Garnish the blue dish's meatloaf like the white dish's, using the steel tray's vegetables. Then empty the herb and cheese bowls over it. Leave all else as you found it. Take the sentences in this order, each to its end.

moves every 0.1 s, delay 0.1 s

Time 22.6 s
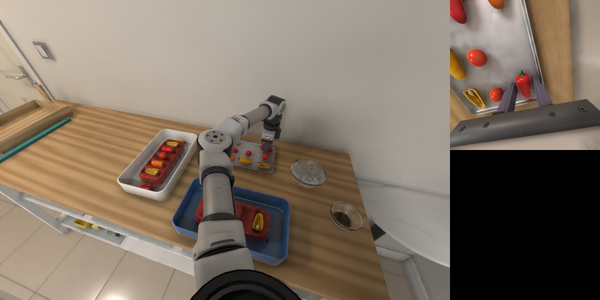C543 R552648406500600500535500594034e497582335 E516543

hold
R500500500500500500497
hold
R500500500500500500497
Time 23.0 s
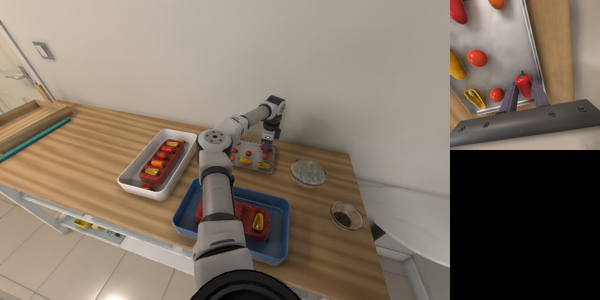C543 R552648406500600500535500594028e497582335 E516543

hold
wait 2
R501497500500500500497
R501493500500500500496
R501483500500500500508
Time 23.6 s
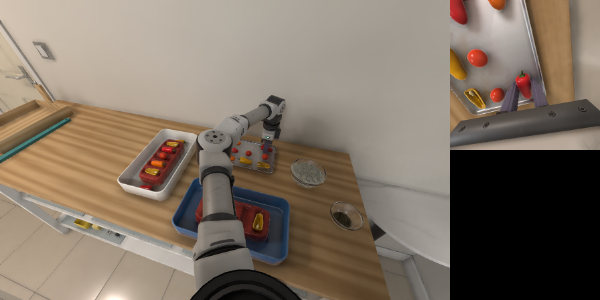C543 R552648406500600500535500594026e497582335 E516543

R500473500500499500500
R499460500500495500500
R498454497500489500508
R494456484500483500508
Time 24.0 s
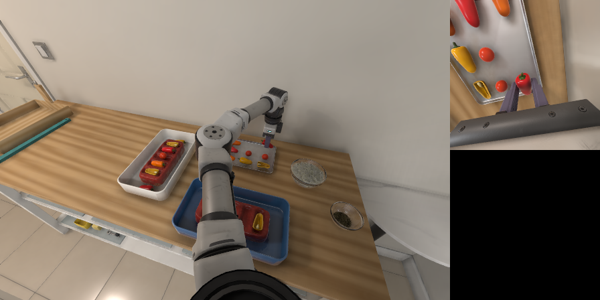C543 R552638406500600500532500595027e497577335 E516543

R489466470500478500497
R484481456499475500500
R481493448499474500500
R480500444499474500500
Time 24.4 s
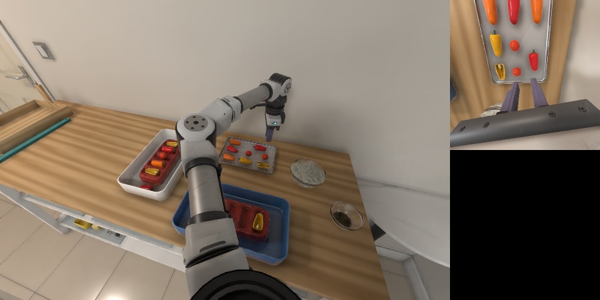C543 R548624396500600501505499600025e485568331 E516543

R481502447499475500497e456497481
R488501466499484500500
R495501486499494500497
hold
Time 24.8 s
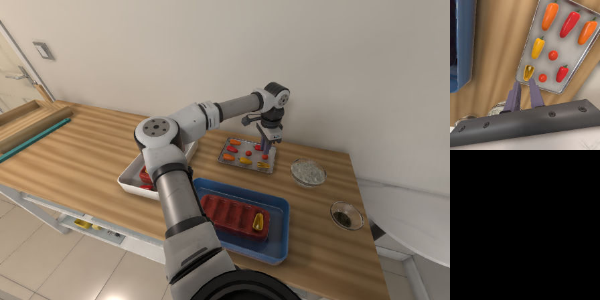C543 R541623377500600501474499597018e468566325 E516543

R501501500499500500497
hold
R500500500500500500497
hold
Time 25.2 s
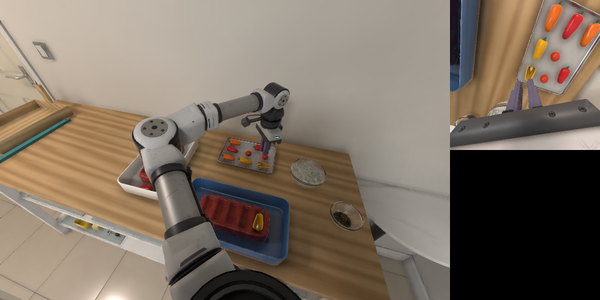C543 R541623377500600500473500596012e468566324 E516543

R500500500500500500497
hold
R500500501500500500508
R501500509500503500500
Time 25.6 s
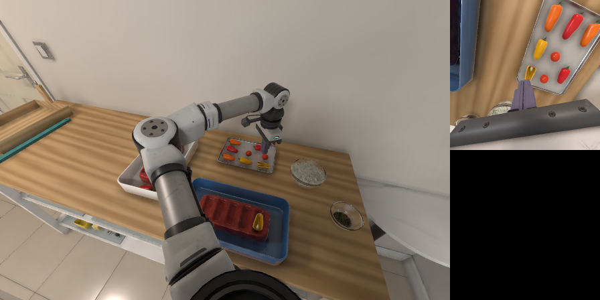C543 R541624377500600500473500596000e468566324 E516543

R502500519500507500517
R503500531500512500500
R504500539500515500514
R505500544500516500500
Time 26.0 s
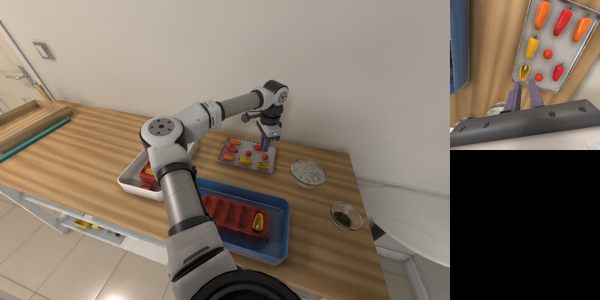C543 R542623382500600500479500598017e472567327 E516543

R505501545501517500508
R505506543501517500500
R504512538501516500500
R503518526501513500500
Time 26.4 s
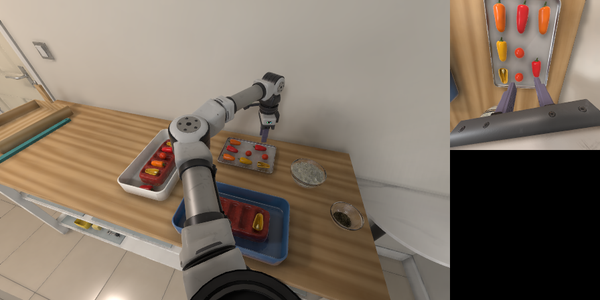C543 R544624401500600500505500600037e486570332 E516543

R501521514501509500500
R500517505501505500500
R500510502
R500504500
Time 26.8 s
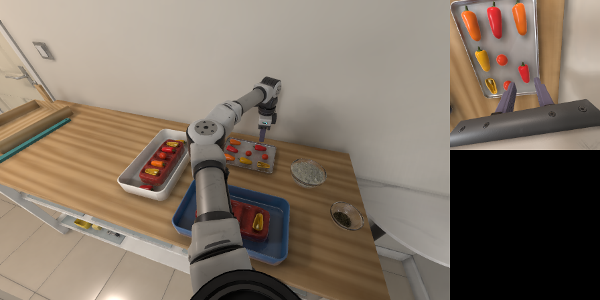C543 R544631408500600500518500598037e492574334 E516543

R500502500
hold
hold
hold
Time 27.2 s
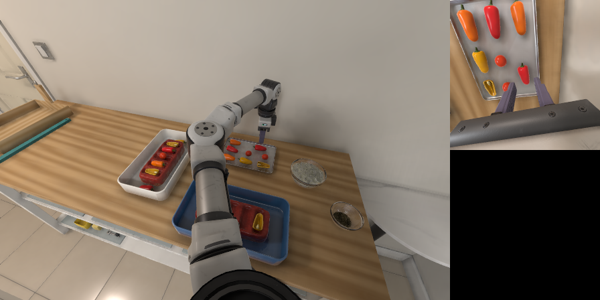C543 R544633408500600500519500598037e492575334 E516543

R500511499500499500500
R501522498500498500500
R501529498499498500500
R501527499499498500497
R500524500500499500500
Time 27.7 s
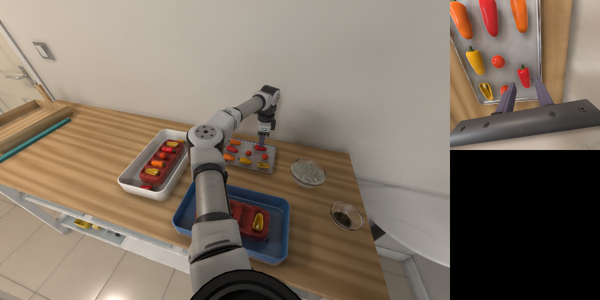C543 R545638407500600500517500599037e492578334 E516543

R500520500
R500512500500500500497
R500504500500500500500
R500500500500500500497
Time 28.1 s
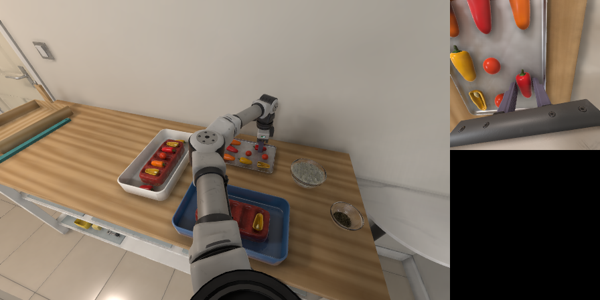C543 R545648407500600500516500599032e492582334 E516543

hold
R500500500500500500497
hold
R500500500500500500497
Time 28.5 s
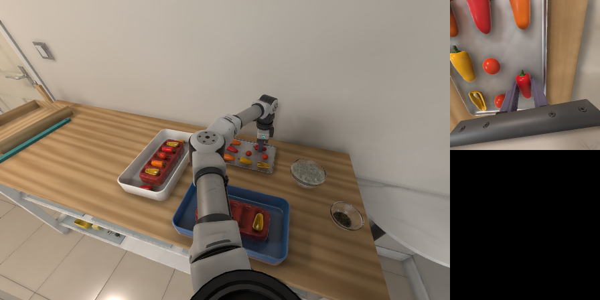C543 R545648407500600500516500599026e492582334 E516543

hold
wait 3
R500498499
R501494499
R500484500501500499500
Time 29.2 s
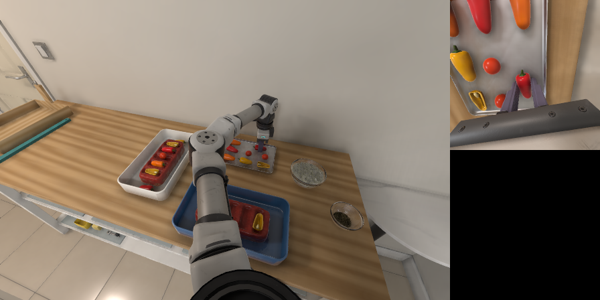C543 R545647407500600500516500599025e492582334 E516543

R500474500
R499461500500496500500
R499454497499491500500
R496456485499485500500
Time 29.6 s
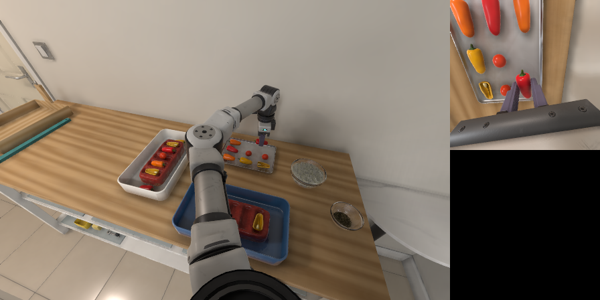C543 R545636407500600500512500599025e491577334 E516543

R491466470500480500500
R487481456500478500500
R485492448499477500500
R484500444499477500500
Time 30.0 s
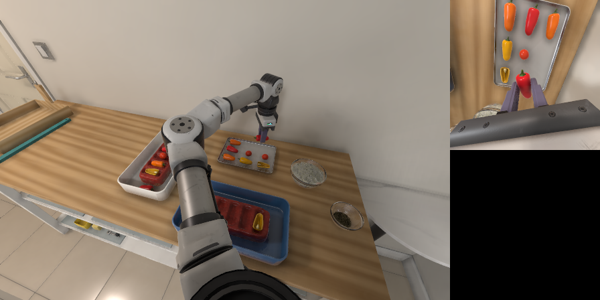C543 R541624394500600501486499599025e480569330 E516543

R484501443499477500500
R484501443499477500500
R485501443499477500500e463495476
R485501444499477500500
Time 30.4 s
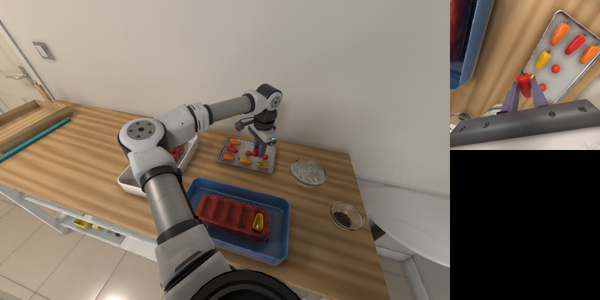C543 R536623375500600501459499591025e462565321 E516543

R485502444499477500500
R484501443499477500500
R484501443499477500500
R484500443499477500500
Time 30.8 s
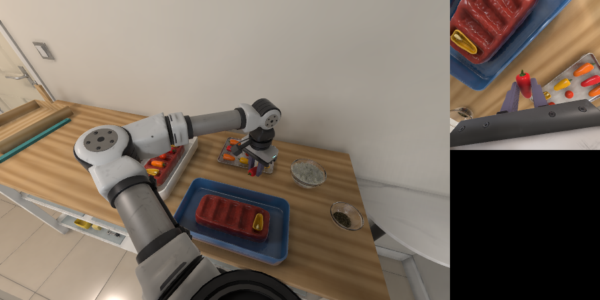C543 R529624350500600501430499571025e449562311 E516543

R485501443499477500500
R485501444499477500500
R486502446499478499500e479495468
R488505456499481499500
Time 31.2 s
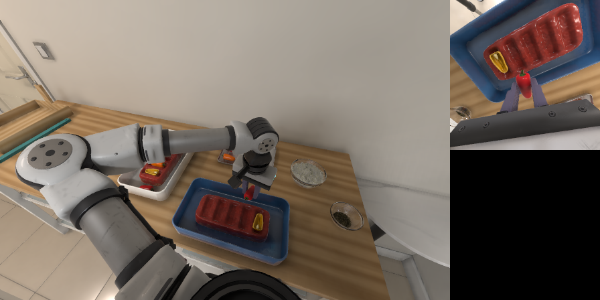C543 R523624327500600501411499545025e439558298 E516543

R492509468499486500500
R496509484499492500500
R499507494
R500504499
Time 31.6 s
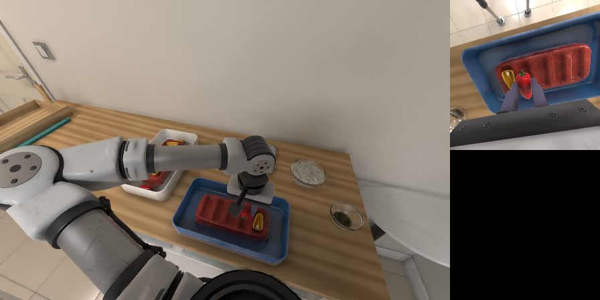C543 R520627317500600501405500530025e434557290 E516543

R500502500
hold
hold
R499510500
R499520501499500501500
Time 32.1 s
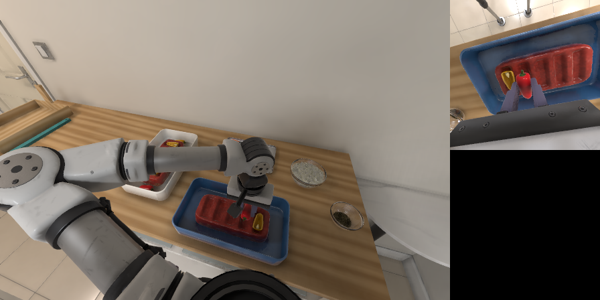C543 R520628316500600500405500530025e434558290 E516543

R500524501
R500519501500500500506
R500511499
hold
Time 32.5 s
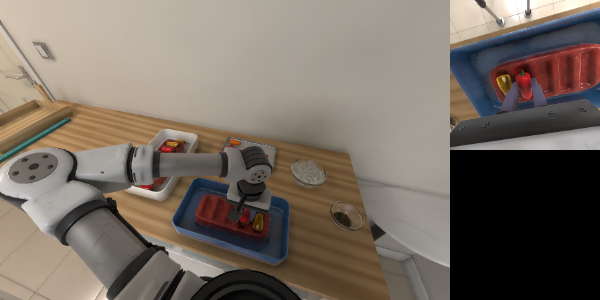C543 R520636317500600499405500530025e434561292 E516543

hold
R500500501
hold
hold
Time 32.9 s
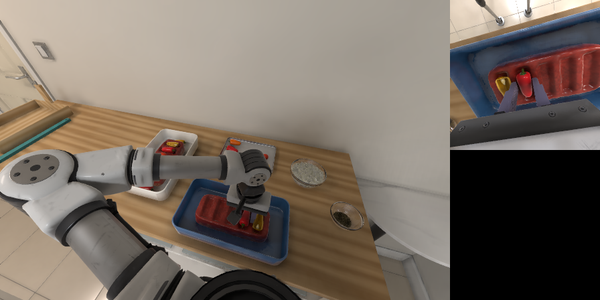C543 R520637317500600500405500530031e434561292 E516543

hold
R500489500
R500477501500501500500
R501469508500507500500
R503470519500515500500
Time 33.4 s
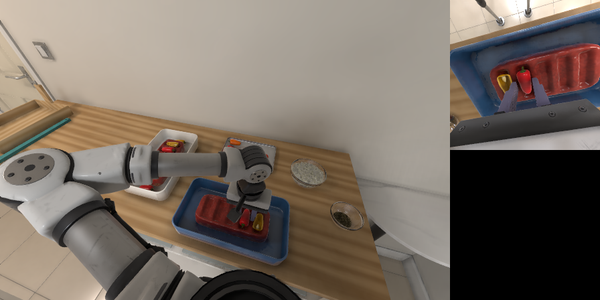C543 R519632317500600500405500530031e434559291 E516543

R505480535500522500500
R506492547500526500503
R507499554500528500500
R507500555500528500504
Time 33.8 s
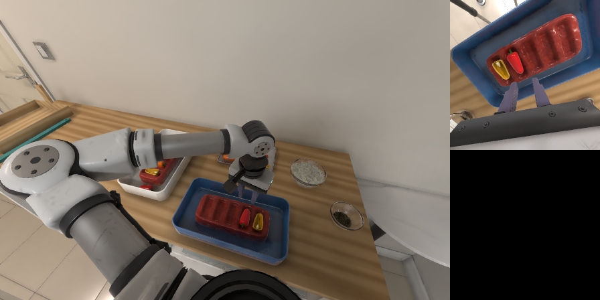C543 R521624326500600500414500550031e437558296 E516543

R508500555501528500500
R507501555501528500505
R508500555501528499500
R507500555501528500500
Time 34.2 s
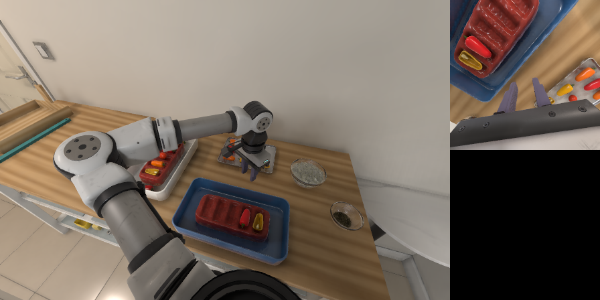C543 R524624351500600500443500582036e445563307 E516543

R507500555501528500500
R507500555501527500503
R507500556501527500500
R508501555501528500500
